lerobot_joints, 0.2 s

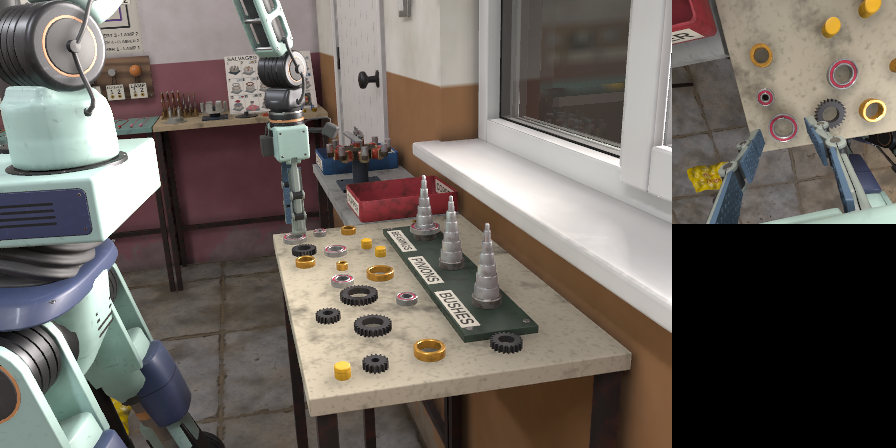R joints -54 43 -1 114 1 23 38, 292 353 846, 0 0 -100, 24 -97 0, 62. Torso joints 420. Base. Camera 386 -831 1206, -1 95 -30, 100 -1 -6
{"j1.pos": -54.0, "j2.pos": 43.0, "j3.pos": -0.7, "j4.pos": 113.8, "j5.pos": 1.3, "j6.pos": 23.3, "j7.pos": 38.3, "grip.pos": 45, "t1.pos": 420.0, "forward.pos": 0.0, "left.pos": 0.0, "turn_left.pos": 0.0}

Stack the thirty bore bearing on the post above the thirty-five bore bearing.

{"j1.pos": -53.8, "j2.pos": 43.3, "j3.pos": -0.4, "j4.pos": 113.9, "j5.pos": 1.5, "j6.pos": 22.9, "j7.pos": 38.2, "grip.pos": 45, "t1.pos": 420.0, "forward.pos": -0.2, "left.pos": -0.2, "turn_left.pos": 0.0}
